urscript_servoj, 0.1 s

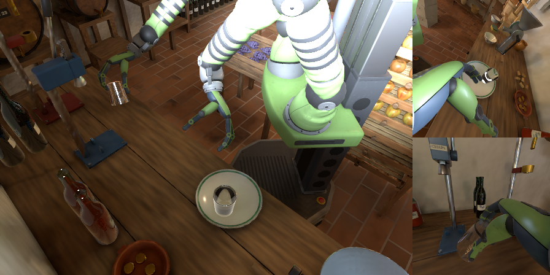R joints -13 50 -3 87 -64 -20 68, 793 43 153, 16 60 -79, 92 20 34, 64, tips 16 -1 146, 24 77 144, 6 78 144. L joints -7 24 11 133 116 -82 70, 457 338 175, 54 65 -54, 84 -38 38, 113, tips 15 23 143, 23 -105 144, 6 -105 144. Torso joints 455. Camera 456 920 810, -1 -67 -74, -100 3 -1
servoj([-0.2238, 0.8699, -0.0604, 1.5243, -1.1178, -0.3518, 1.1844]) # right
rq_move(117) # right
set_thumb([0.016, -0.001, 0.146]) # right
set_index([0.024, 0.077, 0.144]) # right
set_middle([0.006, 0.078, 0.144]) # right
servoj([-0.1202, 0.4175, 0.1927, 2.3150, 2.0259, -1.4384, 1.2209]) # left
rq_move(11) # left
set_thumb([0.015, 0.023, 0.143]) # left
set_index([0.023, -0.105, 0.144]) # left
set_middle([0.006, -0.105, 0.144]) # left
set_torso([0.455])

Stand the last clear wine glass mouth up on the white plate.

servoj([-0.1704, 0.8763, 0.0039, 1.5553, -1.0848, -0.4420, 1.2669]) # right
rq_move(150) # right
set_thumb([0.017, 0.013, 0.148]) # right
set_index([0.022, 0.065, 0.141]) # right
set_middle([0.006, 0.070, 0.142]) # right
servoj([-0.1102, 0.3457, 0.2311, 2.3377, 1.9683, -1.2852, 1.2212]) # left
rq_move(10) # left
set_middle([0.006, -0.106, 0.144]) # left
